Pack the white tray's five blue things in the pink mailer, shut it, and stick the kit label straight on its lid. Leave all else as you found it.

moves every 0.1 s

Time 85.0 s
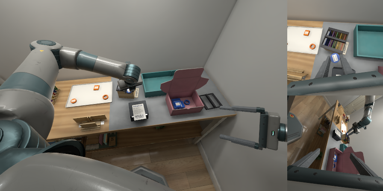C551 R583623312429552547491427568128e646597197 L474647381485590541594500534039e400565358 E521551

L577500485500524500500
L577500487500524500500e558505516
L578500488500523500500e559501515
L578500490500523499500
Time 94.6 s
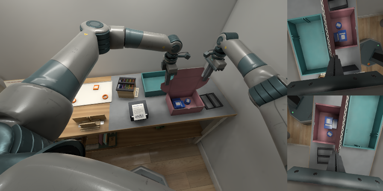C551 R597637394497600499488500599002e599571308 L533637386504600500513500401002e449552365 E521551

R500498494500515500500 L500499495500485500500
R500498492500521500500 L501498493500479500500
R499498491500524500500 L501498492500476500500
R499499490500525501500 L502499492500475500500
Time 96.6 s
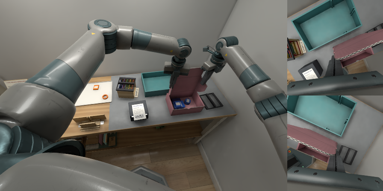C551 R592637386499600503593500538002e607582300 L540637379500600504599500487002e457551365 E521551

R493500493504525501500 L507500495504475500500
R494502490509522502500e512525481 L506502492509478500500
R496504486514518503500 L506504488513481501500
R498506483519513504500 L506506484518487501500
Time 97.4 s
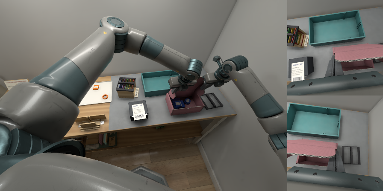C551 R591641378495593537599501510002e620602278 L543641372495592538599499515002e467548363 E521551

R501514483525499503500 L501514483525500504500
R501516483525499503500 L501516484525501504500
R501515485524499503500 L501515485523501504513
R500511489517499502500 L501511490517500502500
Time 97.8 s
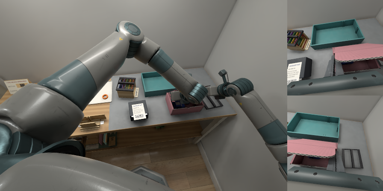C551 R591646373492579561599501511002e626613258 L543646367492579561599499514015e480551359 E521551

R499506493510500501500
hold
hold
hold
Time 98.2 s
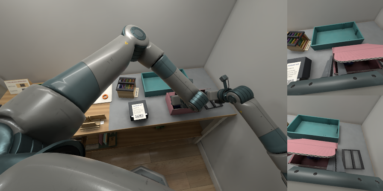C551 R591647372492576565599501511002e626617252 L544647366491575565599499515015e485553357 E521551

hold
hold
hold
hold
R499499501 L497498499
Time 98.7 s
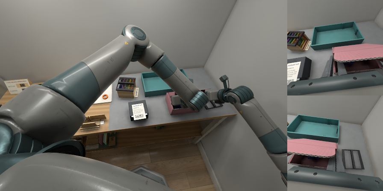C551 R591647372492575565599501511002e626617252 L544647366491576565599499515015e485553357 E521551

hold
hold
hold
hold
L498488489e503491499
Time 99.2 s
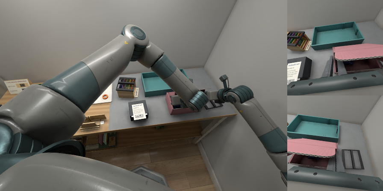C551 R591647373492576565599501511002e626616252 L543647366491576565599499515015e484553357 E521551

R499498499500500500500 L497478479499501500500
L493473469496502497500
L488477466492503494525
L483486468487504490500
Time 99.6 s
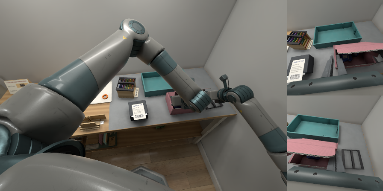C551 R591647373492576565599501511002e626616252 L542640359494578563599497513020e483548358 E521551

L481494471484506487500
L481499475482506485500e439500519
R498501499501500500500 L483501477481506483500
R499506497508500501500 L485501478481505483500
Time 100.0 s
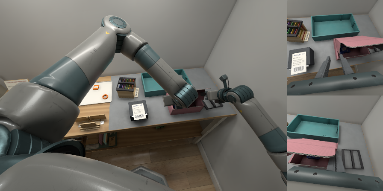C551 R592647372492576565599501511002e627616252 L537640350510587548598484509040e466548363 E521551

R499511494516500502500 L486502478481505482500
R500516491522500503500 L487502478482505482500
R500518490524500504500 L488501479482504482500e427518504
R500520491525500504500 L488501479482503481500e430518499
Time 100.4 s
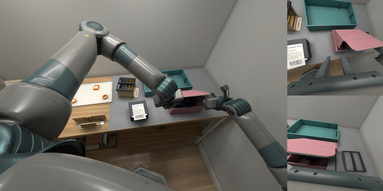C551 R592652371491562578599501511002e625624239 L533641344529591529594468509040e444553366 E521551

R500520492524500503500e476534452 L489501480482503481500e430521495
R500515494518500502500e478526466 L489502480483502480500e431524491
R499508496510500501514e485516481 L489503481483502480500
L490503482483501480500
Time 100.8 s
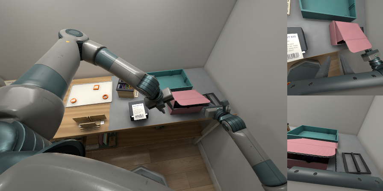C551 R592657369489544589599501512004e619632226 L530641338548587511586451514040e423560365 E521551

R499499497 L491503486483501480500
R502493485e498504487 L494500494484500480500
R506486473500499500500e503500476 L496497503484499480500
R510481466498496498500e519486474 L500493509484499479500
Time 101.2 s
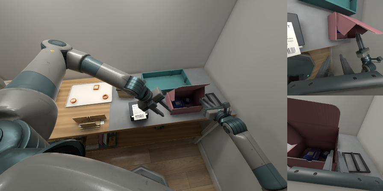C551 R593655366489543589599501512016e619633222 L528642335565576495574438524040e405567359 E521551

R512480468495492495500 L502490513484498479500
R514484479492487491500 L504488515485497479500e485488495
R514489490489484489500 L506487517485496479500
R513493499487482488500 L507487519485495479500
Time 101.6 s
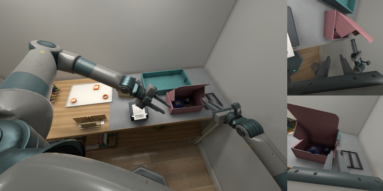C551 R596650359483550585597495523016e631622220 L529639340580558485559428537040e398564357 E521551

R512495503487482487540 L506486521486494479500e527459515
R511496504487482487540 L505485522486494479500e522476511
R510495504487482487540 L504485520486494479500e510501504
R509494504486481488540 L503484518486494479500e502519499
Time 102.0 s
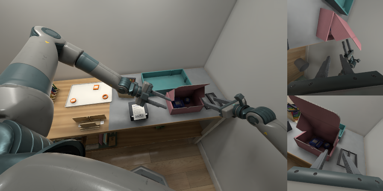C551 R600649360476564573590486542061e640608229 L531635347592536484539424552040e403555360 E521551

R507494505486481487540 L503485518485493480500e496532495
R506494505486481487537 L503485520486493480500e496535494
R505493505487481487500 L504485522486492480500
R505492504487482487500 L504485523486491480500
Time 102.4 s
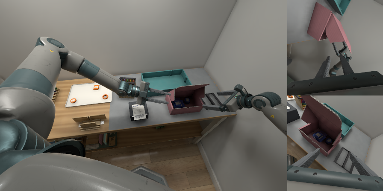C551 R603648362472577557577482561128e643599241 L532631353598514486519427566040e402565358 E521551

R504492504487482488500 L505485523486490480500
R503491504487482488500 L510485521486490480500
R502491505487482487500 L514486518487490481500
R502491505487481487500 L513490512490493486500
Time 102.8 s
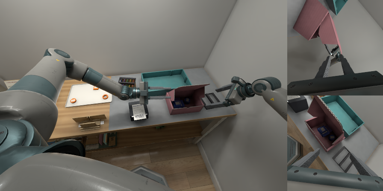C551 R604646363473588540561483577128e642592253 L535626360600491496498437577040e404576357 E521551

R502492505487481487500
R502491505487482487500
R502491505487482487500
R502490506487482487500 L500499499500499500500
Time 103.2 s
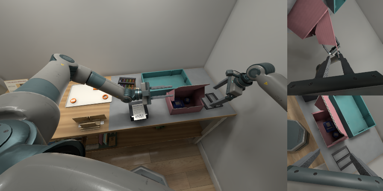C551 R604644365480595522542488590128e638586267 L537625361599484500491441580040e406580356 E521551

R502490506487482487500
R502490507487482487500
R502490507487482487500
R502490508487482487500
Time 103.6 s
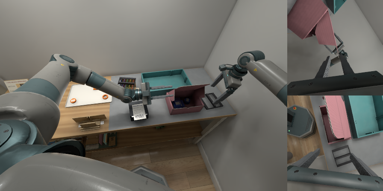C551 R605641367490599505522497597128e631579280 L537625361599485501490441580040e406580356 E521551

R501489509488482487500
R497490507488481486500
R493491505488481486500
R488493501487481486500
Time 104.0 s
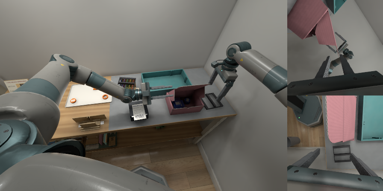C551 R605638370504599491502509600128e622573292 L537625361599485501490441580040e406580356 E521551

R486494498488483487500
R488496497491488491500
R493497497495493495500
hold
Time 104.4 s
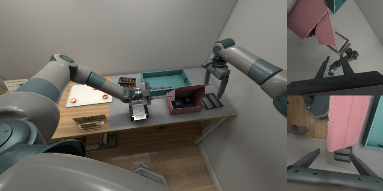C551 R601637370517597482489520597128e614570300 L537625361599485501490441580040e406580355 E521551

hold
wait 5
L501499498
hold
hold
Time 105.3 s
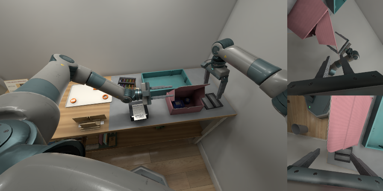C551 R601637370518597481488521597128e613569300 L537625361599485501490441580040e406580356 E521551

R486498501 L506494506495500499500
R470497503e483497512 L513490512491500499500
R452497501e479494515 L524487513491500499500
R443498497e478489517 L531488510494500499500
